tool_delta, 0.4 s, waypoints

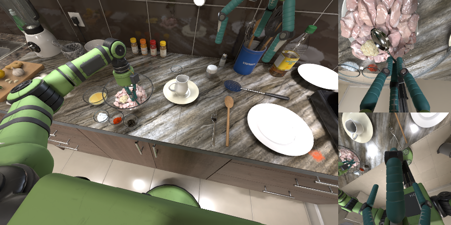R 163 150 282, 0 100 0, 98 0 -20, 102. L -174 487 437, 10 98 -15, 83 0 55, 11. Camera 1428, 0 81 58, 100 0 0

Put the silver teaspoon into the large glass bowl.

R500500500500500500501 L503498509500501499489
